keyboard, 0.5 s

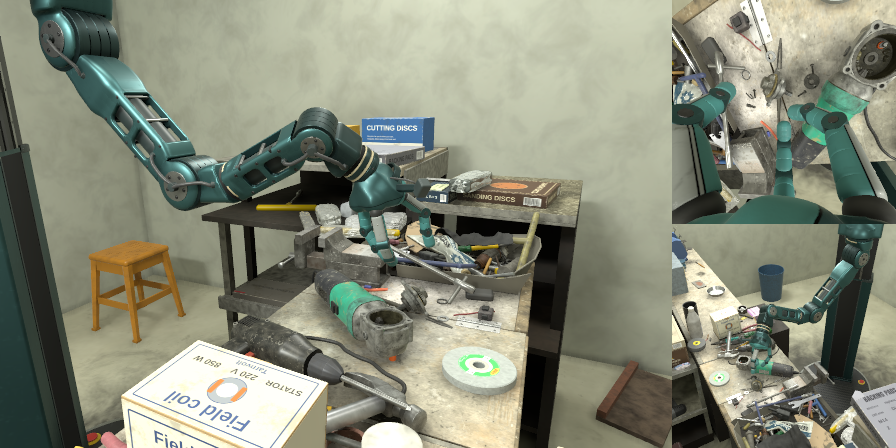R 92 247 710, 25 97 7, -93 26 -26, 49, tips 0 -69 153, 12 7 153, -12 7 153. Camera 368, -1 26 97, 100 2 0

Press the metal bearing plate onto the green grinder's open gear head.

> f20 w1 x1
